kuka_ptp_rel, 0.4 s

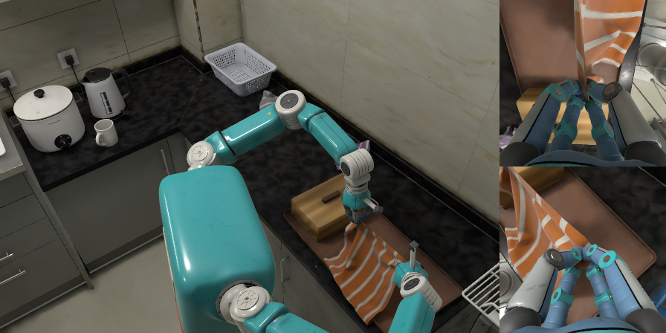R joints 110 85 -110 114 145 -25 83, 499 -205 183, 33 71 -62, 48 -69 -54, 0, tips 0 -5 123, 4 0 123, 0 6 125, -7 0 127. L joints 114 31 -81 88 -72 81 -40, 447 -15 195, 6 -8 -99, -50 -86 4, 0, tips 0 7 124, 4 0 123, 0 -5 127, -8 0 128. Torso joints 301. Base. Camera -28 -786 1259, 15 71 -69, 96 -27 -7

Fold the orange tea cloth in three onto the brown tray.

R: PTP_REL {A1 -0.78, A2 -0.63, A3 0.41, A4 -0.78, A5 0.32, A6 0.06, A7 -0.57}
L: PTP_REL {A1 -0.38, A2 0.03, A3 -0.20, A4 -0.30, A5 -0.26, A6 -0.18, A7 -0.46}
